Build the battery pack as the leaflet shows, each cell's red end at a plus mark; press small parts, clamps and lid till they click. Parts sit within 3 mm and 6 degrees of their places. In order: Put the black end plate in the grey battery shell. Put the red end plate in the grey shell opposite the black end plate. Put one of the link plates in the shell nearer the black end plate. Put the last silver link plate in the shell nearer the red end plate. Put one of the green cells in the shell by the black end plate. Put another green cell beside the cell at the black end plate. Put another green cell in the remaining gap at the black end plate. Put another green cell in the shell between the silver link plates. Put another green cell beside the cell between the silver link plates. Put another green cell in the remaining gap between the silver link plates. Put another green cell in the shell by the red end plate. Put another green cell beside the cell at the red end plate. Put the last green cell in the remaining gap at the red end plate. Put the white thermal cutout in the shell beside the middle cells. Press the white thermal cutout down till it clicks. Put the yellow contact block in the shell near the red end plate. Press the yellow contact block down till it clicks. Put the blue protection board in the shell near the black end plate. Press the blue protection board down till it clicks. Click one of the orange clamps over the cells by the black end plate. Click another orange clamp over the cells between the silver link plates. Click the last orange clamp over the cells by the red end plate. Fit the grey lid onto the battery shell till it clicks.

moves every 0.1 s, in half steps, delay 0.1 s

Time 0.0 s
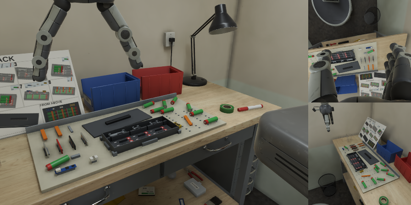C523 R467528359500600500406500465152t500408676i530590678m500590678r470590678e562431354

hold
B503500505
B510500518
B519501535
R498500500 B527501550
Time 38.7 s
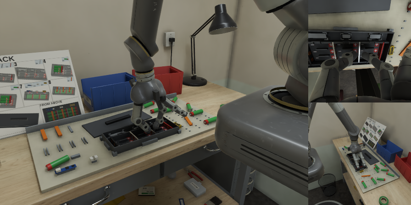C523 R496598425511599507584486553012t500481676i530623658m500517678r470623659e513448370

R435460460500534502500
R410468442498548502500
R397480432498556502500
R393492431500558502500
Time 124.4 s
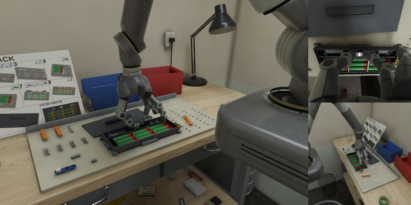C523 R482598431505600503584494554017t500479676i530600673m500519678r470600673e511451378

hold
R500502500t500504499m500494498
Rt500501500m500498500
Rt500499500m500501500
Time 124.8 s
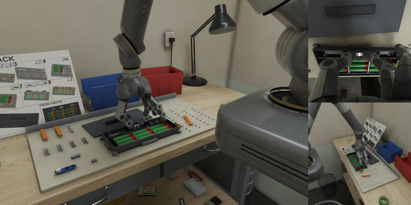C523 R482599430505600503584494554017t500479676i530600673m500519678r470600673e511451378

Rt500498500m500502500
Rt500498500
Rt500498500
hold
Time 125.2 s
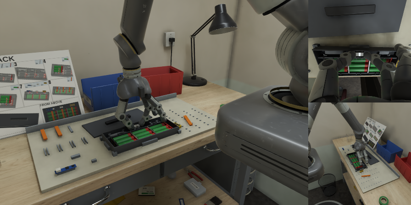C523 R482599431505600503584494554021t500477676i530600673m500521678r470600673e511451378

R502490502500500498500
R506478503
R511476508503500496500
R518482513505500495500i500511494m500501500r500511494
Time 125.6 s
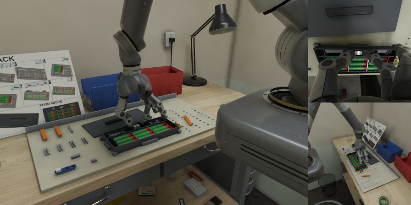C523 R484595432506600504584493554022t500476676i530600673m500521678r470600673e512450376

R520492513505500493500i500518489r500518489
R519500511503500492500i500519488r500519488
R513506508i500513491m500501500r500513491
R505512505i500508494r500508493
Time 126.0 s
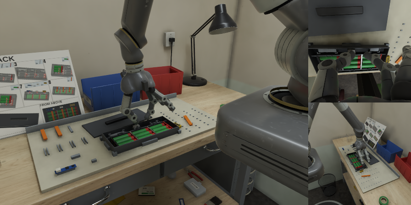C523 R488595434511599506583488554023t500476676i530620661m500522678r470619662e511450375

R502514500i500504496r500505496
R500514500t500499500
R502516500502500498500i500503497
R502516500
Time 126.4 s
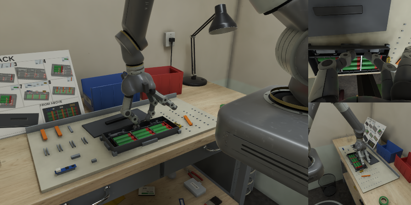C523 R487596434510599506583488554021t500478674i530620661m500523678r470625657e511451376

Rt500496502
R504512503t500495503
R504502503t500494503
R504492503
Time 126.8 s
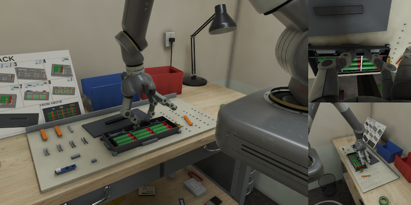C523 R487596434510599506583488554021t500478674i530622659m500523678r470624657e511451376

R502490500t500495503
R500488500t500498501
R500486500t500501500
R500484500t500502499
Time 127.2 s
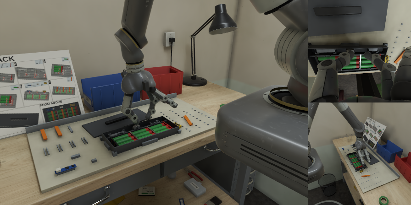C523 R488594434511599507583487554026t500473677i530622659m500523678r470624657e512449374

R500484500t500502499
R500488500
R500494500
hold
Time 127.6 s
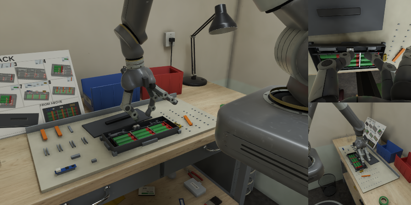C523 R488591434511599507583487554025t500475676i530622659m500523678r470624657e513448373

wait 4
R500500498
hold
hold
hold
Rt500497501m500503501
Rt500481506m500520505
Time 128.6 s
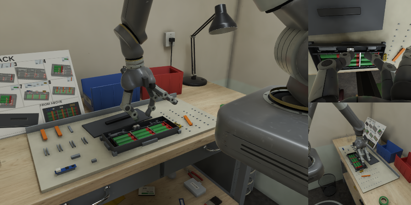C523 R488591434511599507583487554025t500474676i530622659m500523678r470624657e513448373

Rt500456506m500544505
Rt500440500m500558500
Rt500452496m500549495
Rm500529494
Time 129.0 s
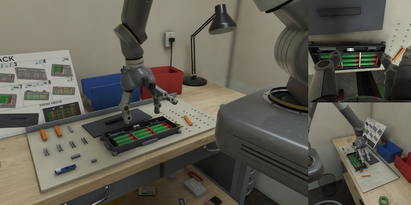C523 R488591434511599507583487554132t500423681i530622659m500578682r470624657e513448373

Rt500483494
hold
hold
R518498505t500506499i500502498m500492500
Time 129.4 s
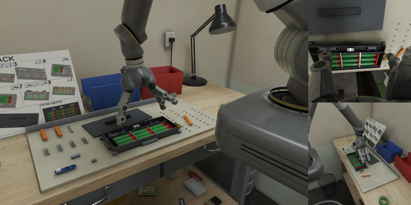C523 R488591434511599507583487554152t500408676i530622659m500590678r470624657e513448373

R541496510t500512500m500489500
R576494518m500490499
R604492524t500509499i500503497m500490499
R612490525t500508499m500490499
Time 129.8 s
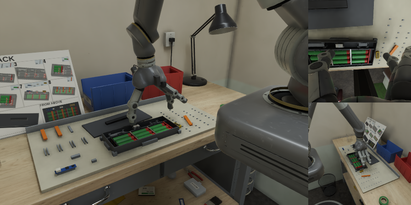C523 R503590437511599507583487554134t500420676i530621660m500577678r470624657e520444376

R604492524t500507500m500489500
R571496515t500507500m500488500
R537498508t500507500m500488500
R514498502t500507499m500488500
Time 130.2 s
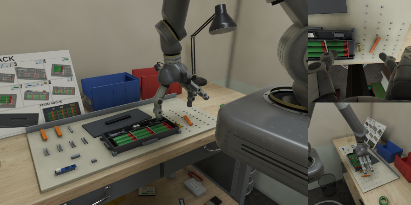C523 R519589441510599507583488554114t500427676i530621661m500564678r470624657e527440380

R504500501500498498500t500508499m500488500
R500500500500484498500t500508499m500488500
R498500500500464500500t500509500m500488496
R500500500498438500500t500509500m500488490
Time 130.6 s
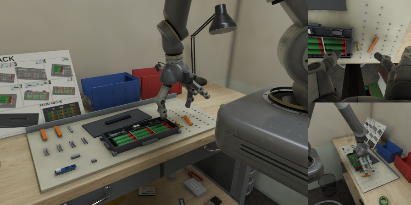C523 R520589441510599508575487565088t500437676i530621661m500548677r470624657e529439381

R502500500498416500500t500510500m500487483
R502502498500406500500t500510500m500488486
R502504500500402500500t500510500m500491492
R502516500500406500500t500512493m500497498
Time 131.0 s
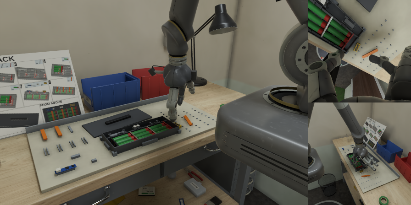C523 R520589441504599512525487596064t500446676i530621661m500533661r470624657e536436384

R502528500498410502500t500512488m500498499
R502538500498414502500t500512484
R502544500500416500500t500512488
R502540500500428500500t500509498i500502498m500490496r500498501
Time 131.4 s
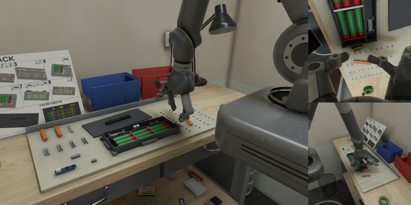C523 R520597441495599511450488585044t500463661i530621661m500531660r470624657e545438399

R500528500498450502500t500498500i500504496m500499500r500500499
R500516500498472502500t500498498m500501501r500501499
Rt500499497
Rt500502498
